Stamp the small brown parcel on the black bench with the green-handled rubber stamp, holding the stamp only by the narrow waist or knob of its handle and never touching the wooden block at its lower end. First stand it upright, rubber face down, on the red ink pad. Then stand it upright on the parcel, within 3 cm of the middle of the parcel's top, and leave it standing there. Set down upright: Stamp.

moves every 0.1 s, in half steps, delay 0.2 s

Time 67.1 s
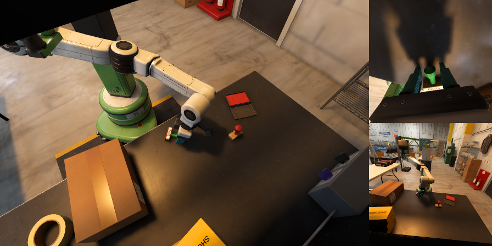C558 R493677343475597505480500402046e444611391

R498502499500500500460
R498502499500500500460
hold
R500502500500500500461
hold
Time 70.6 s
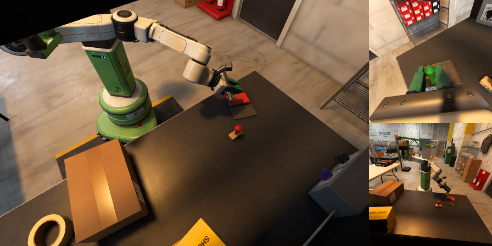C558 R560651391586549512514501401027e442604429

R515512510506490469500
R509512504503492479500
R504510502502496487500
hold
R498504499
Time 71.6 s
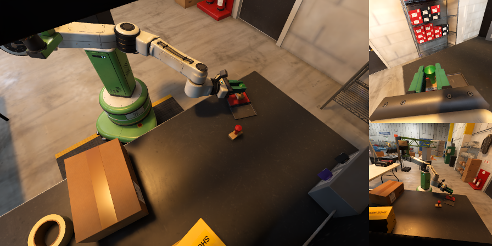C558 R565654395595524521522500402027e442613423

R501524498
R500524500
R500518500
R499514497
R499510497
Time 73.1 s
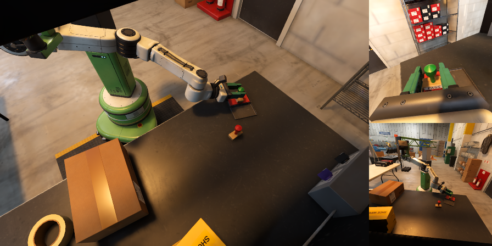C558 R566661395595524521522500402045e442617420

R501500498499500502500
R499498497498500504500
R498500499498500510500
R500502500496500518500
R500504500494502526500
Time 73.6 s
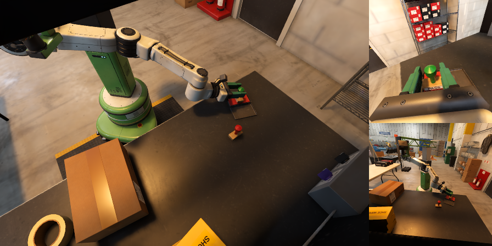C558 R566660395594526521522500402045e442616420

R501504498494502531500
R501506498493504532500
R501504498493506532500
R499504497493508530500
R500504496493508528500
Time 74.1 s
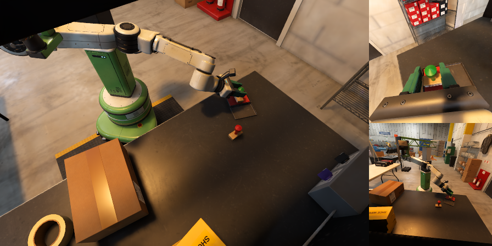C558 R566661395585550518520500402045e443610419

R499506497496506522500
R497504496498504514500
R496504498499502506500
R499502497
hold
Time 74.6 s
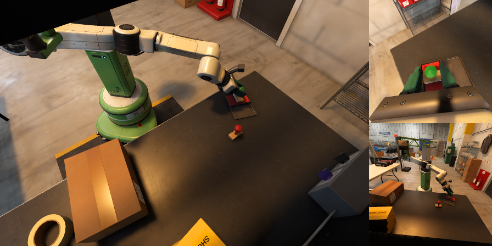C558 R566662395574566511515500401045e445608413

hold
R500502500500500500460
R500502500500500500460
R499502497500500500460
hold
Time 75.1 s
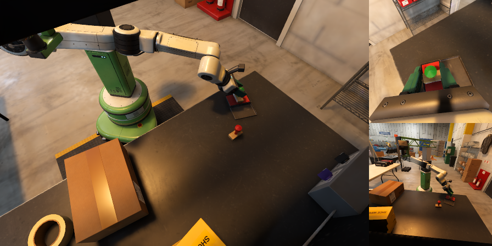C558 R566662395574567511515500401045e445608412

R498502499500500500465
hold
hold
hold
hold
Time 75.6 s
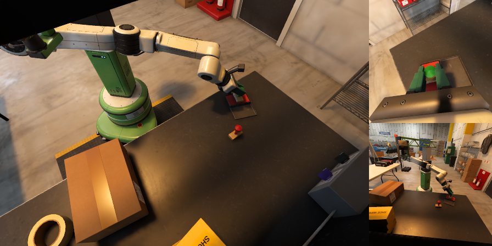C558 R566662395574567511515500401027e445608413

hold
hold
hold
R497496496
R493486492
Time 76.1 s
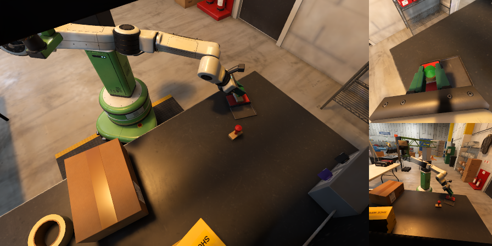C558 R566662395574567511515500401027e445608413

R484474483
R471464473
R455456461502506501500e490462557
R440452449500512500500
R428452441500518500500
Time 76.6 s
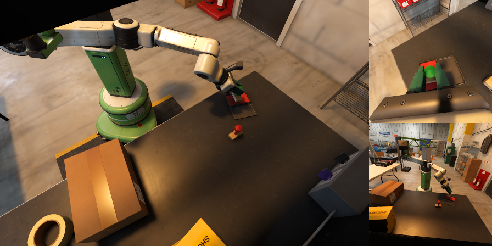C558 R561655391574566510514500401027e444606419

R423458434499522502500
R420462431501522503500
R418466430500520500500
R417470427500520500500
R417472427500520500500e493470519
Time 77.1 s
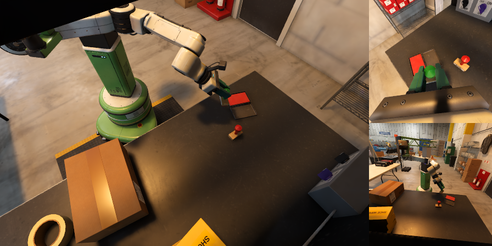C558 R542643375575567498497500400027e440599434

R415474426499518502500
R415476426501518503500
R415480426500518500500
R415480426500518500500
R414482426500518500500
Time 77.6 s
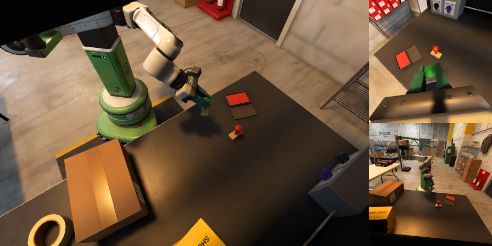C558 R519636356573567485480500402027e439593439

R414484426500518500500
R415486428500518500500
R415486428502518501500e512476470
R414488426500516500500e514476462
R415490426500516500500e513474458
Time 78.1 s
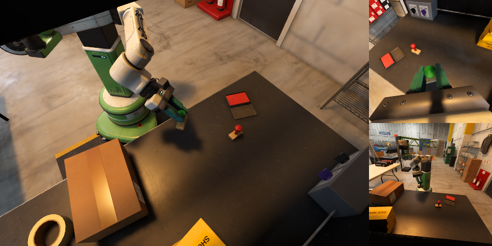C558 R496631338570566474464500407027e440590435

R413492427499518502500e513484460
R413488427500518500500e513484453
R413492427500518500500e513486449
R414494426500520500500e512484442
R413496427500520500500e510482441
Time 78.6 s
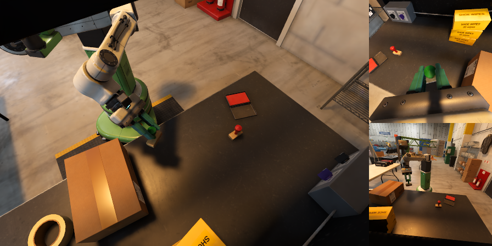C558 R473627319565567463450500413027e444587424

R411498427500522500500
R411500427500522500500
R413502427500524500500
R417506432500526500500
R423508439500528500500
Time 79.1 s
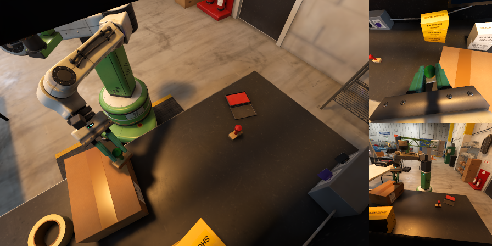C558 R450626300556567451434500425027e446584407

R437512450499528502500
R453516464499526502500
R473516478500516500500
R485514489
hold
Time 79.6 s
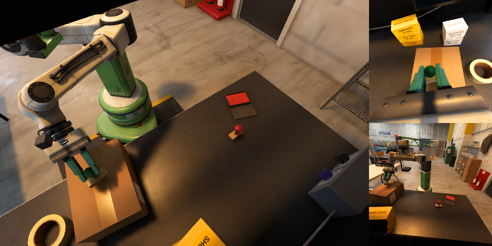C558 R433628287543567439418500442027e447587396

R498504499
hold
hold
R498508499
R500514500
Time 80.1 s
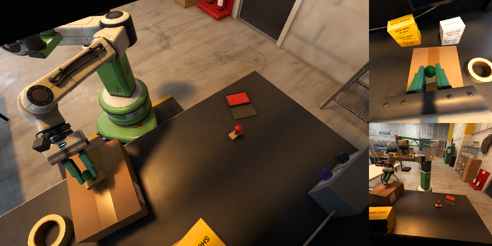C558 R432629286542567439418500443027e447588395

R498520499
R498522499
R498522499
R500520500
R500516500
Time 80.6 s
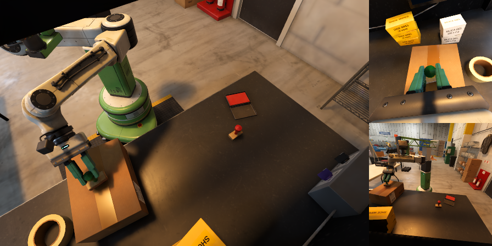C558 R432633286542567439418500443027e447590395

R501510498
hold
hold
R498504499
R498504499
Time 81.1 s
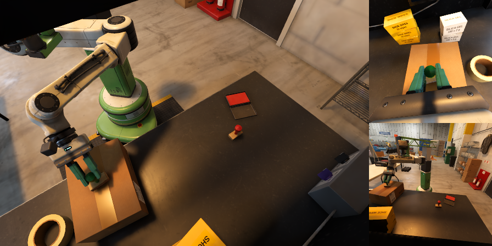C558 R432635286542567439418500443027e447591395

hold
hold
R498504499502500501526
hold
hold
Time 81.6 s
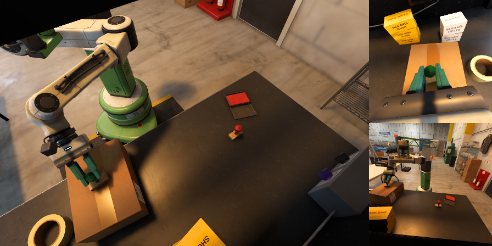C558 R432635286542567439418500443027e447591395

hold
hold
hold
hold
hold
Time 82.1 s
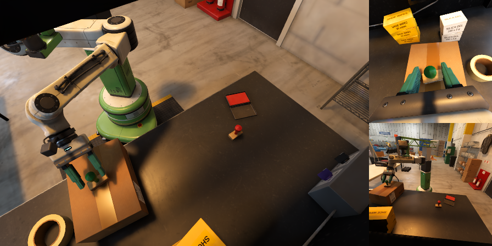C558 R432636286542567439418500443053e447591394

R498500499500500500503
R496498503
R494492508500500500515
R489482515
R484470519500500500522
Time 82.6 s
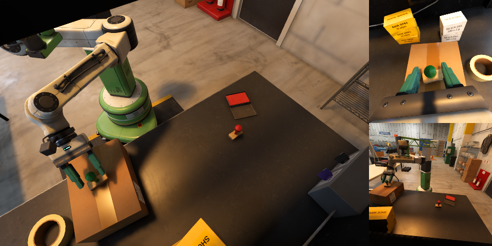C558 R431635287542567439418500443059e447591395

R480456524
R483460521e498476513
R490480511e501522503
hold
hold
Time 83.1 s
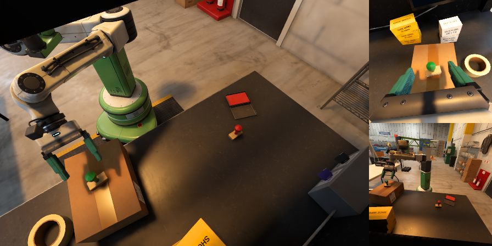C558 R428625292542567439418500443085e447586398

Re496588489
Re493616486
Re488592483
Re488564483
Re483566479
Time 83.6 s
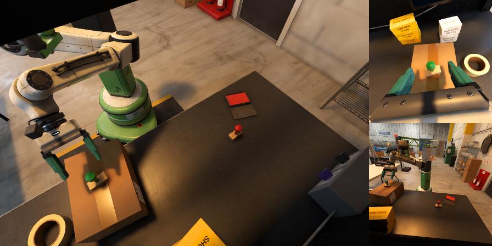C558 R428625292542567439418500443085e446605397

R497496501498498499509e487544481
R490466513e502488487
R482436525501500498500
R479428525
R483438516
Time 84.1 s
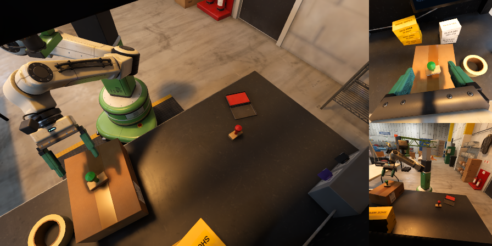C558 R426620294543567439418500443085e443617394

R490458511e503466484
R495476506e501490485
R497492501e502496492
hold
hold
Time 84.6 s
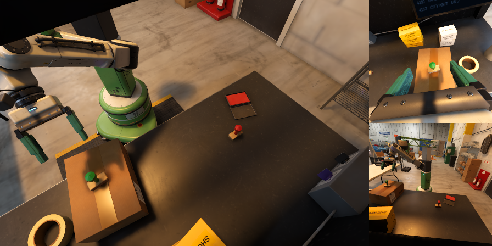C558 R423607298542567439418500443094e445608391

hold
hold
hold
hold
hold
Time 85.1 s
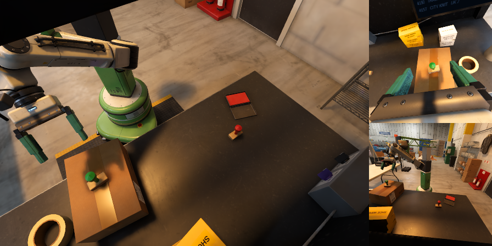C558 R423607298543567439418500443094e445608391

hold
hold
hold
hold
hold
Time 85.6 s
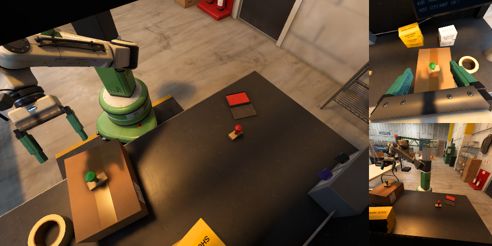C558 R423607298543567439418500443094e445608391

hold
hold
hold
hold
hold
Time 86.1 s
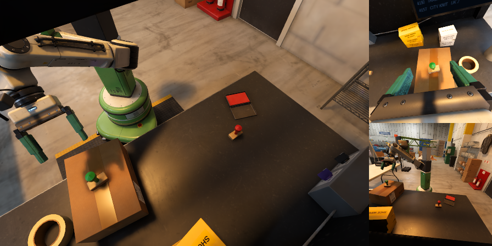C558 R423607298543567439418500443094e445608391

done
